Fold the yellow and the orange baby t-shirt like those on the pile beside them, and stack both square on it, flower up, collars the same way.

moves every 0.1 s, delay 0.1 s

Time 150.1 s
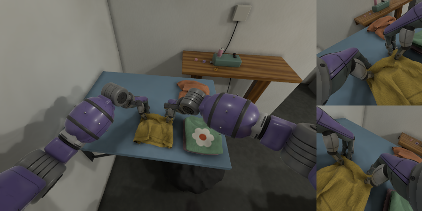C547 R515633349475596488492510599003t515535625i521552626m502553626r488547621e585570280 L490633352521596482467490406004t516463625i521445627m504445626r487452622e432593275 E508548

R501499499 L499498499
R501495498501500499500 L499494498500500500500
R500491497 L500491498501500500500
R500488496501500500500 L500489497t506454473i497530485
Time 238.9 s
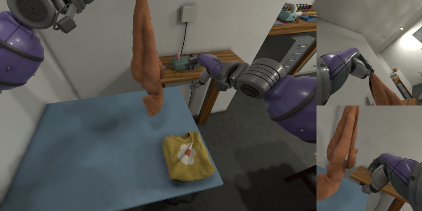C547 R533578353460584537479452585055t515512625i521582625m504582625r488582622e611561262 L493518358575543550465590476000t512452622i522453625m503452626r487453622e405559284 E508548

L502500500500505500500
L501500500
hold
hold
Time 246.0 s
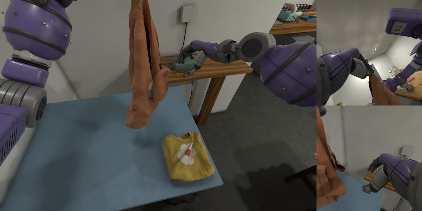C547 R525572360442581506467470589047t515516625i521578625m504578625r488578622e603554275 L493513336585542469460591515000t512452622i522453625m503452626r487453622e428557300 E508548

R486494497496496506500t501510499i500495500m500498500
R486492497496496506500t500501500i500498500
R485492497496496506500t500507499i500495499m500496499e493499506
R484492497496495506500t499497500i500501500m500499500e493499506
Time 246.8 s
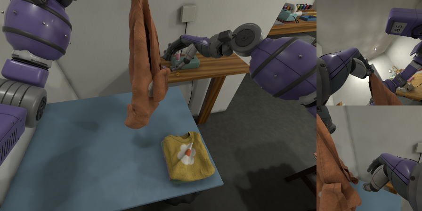C547 R513565357429569490461473588041t515519624i521575625m504575625r488576622e596556280 L493513336585542469460591515000t512452622i522453625m503452626r487453622e428557300 E508548

R490495498498497504500
R492496498498498503500
R495497499499499502500
hold
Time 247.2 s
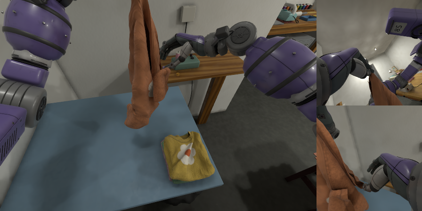C547 R509563356426565484459474587041t515518624i521575625m504575625r488576622e593556281 L493513336585542469460591515000t512452622i522453625m503452626r487453622e428557300 E508548

hold
hold
R501502500502499502500t500496500i500504500m500504500r500503500
R501503499503499504500
R501505499505499505500
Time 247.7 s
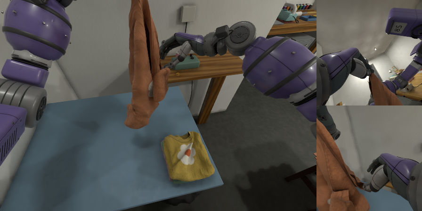C547 R509563356424564485459472587045t515517624i521577625m504577625r488578622e593559281 L493513336585542469460591515000t512452622i522453625m503452626r487453622e428557300 E508548

R501504499506498506500
R501505499507498507500
R501506499508498508500
R501507499509498509500
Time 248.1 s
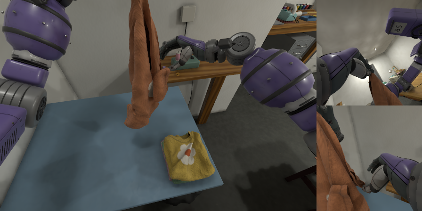C547 R509565355419558488460460583049t515515624i521579625m504579625r488579622e592566278 L493513336585542469460591515000t512452622i522453625m503452626r487453622e428557300 E508548

R501506499509497509500
R500506499509497509500
R500506498510497510500
R500506498510497510500
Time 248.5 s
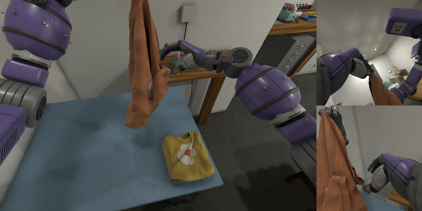C547 R509567355413548492463445575049t515515624i521579625m504579625r488579622e587575275 L493513336585542469460591515000t512452622i522453625m503452626r487453622e428557300 E508548

R501506498510497510500
R501505498510497509500
R500505498509498509500
R496504498506498506500
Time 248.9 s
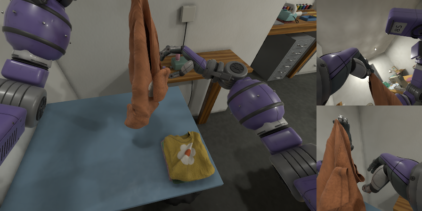C547 R509569354407536495469430564049t515515624i521579625m504579625r488579622e579582273 L493513336585542469460591515000t512452622i522453625m503452626r487453622e428557300 E508548

R491503498503499504500
R485502498
R480501498
R479501499e493500503
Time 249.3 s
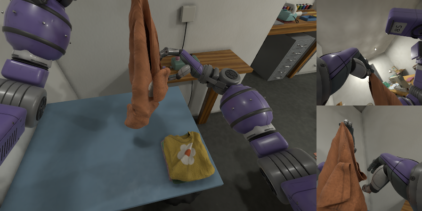C547 R505570354405532495472426561049t515515624i521579625m504579625r488579622e575584273 L493513336585542469460591515000t512452622i522453625m503452626r487453622e428557300 E508548

R481501499
R490500499
hold
R500500500
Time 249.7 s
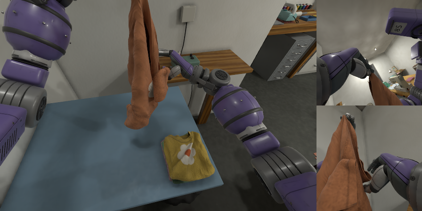C547 R499570353405532495472426561049t515515624i521579625m504579625r488579622e573584274 L493513336585542469460591515000t512452622i522453625m503452626r487453622e428557300 E508548

hold
hold
hold
hold
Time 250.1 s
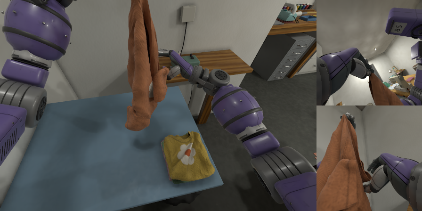C547 R499570353405532495472426561049t515515624i521579625m504579625r488579622e573584274 L493513336585542469460591515000t512452622i522453625m503452626r487453622e428557300 E508548

hold
hold
hold
hold
